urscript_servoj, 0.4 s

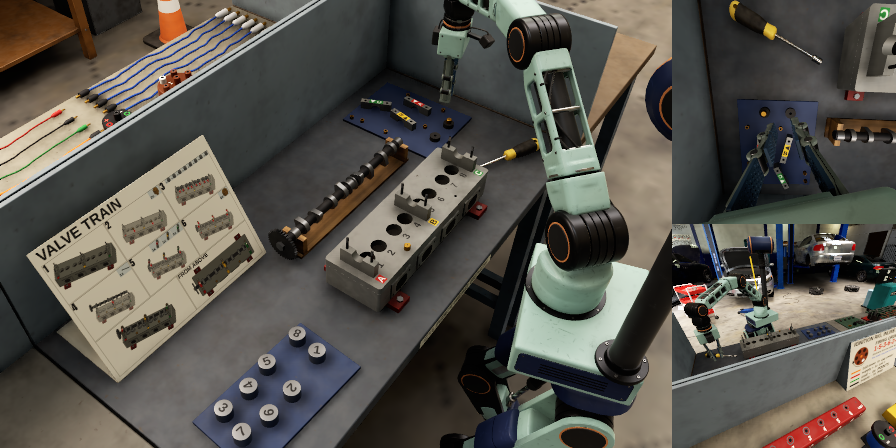R joints 56 47 0 58 0 76 -56, 386 -520 152, 0 2 -100, 0 100 2, 26. Torso joints 355. Base. Camera 168 913 1140, 24 -66 -72, -94 -34 0
servoj([0.9707, 0.8262, -0.0033, 1.0053, 0.0078, 1.3263, -0.9744])
rq_move(207)
set_torso([0.355])
set_base([0.000, 0.000, 0.0000])

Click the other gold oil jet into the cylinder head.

servoj([1.0196, 1.0132, -0.0069, 0.8373, 0.0094, 1.3000, -1.0253])
